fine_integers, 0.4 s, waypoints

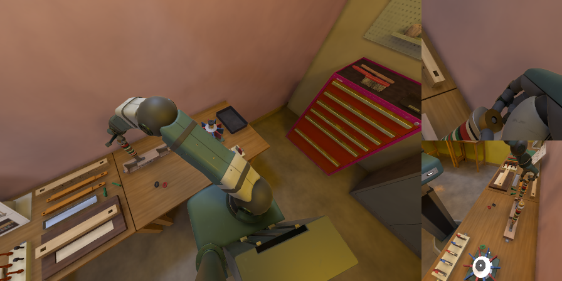R 578 471 289, -2 4 -100, 80 60 1, 13, tips 17 27 106, 18 65 107, 6 44 71. Base. Camera 6 150 978, 50 -18 -84, -33 -94 0
57761,47072,28947,-13818,-27746,-456,1264,1702,2657,10595,1759,6473,10707,633,4368,7093,0,0,0

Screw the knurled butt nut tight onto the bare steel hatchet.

57617,47411,29098,-17854,-21000,-4311,0,1693,3060,10408,1860,5771,10507,635,4372,6591,5,1,0
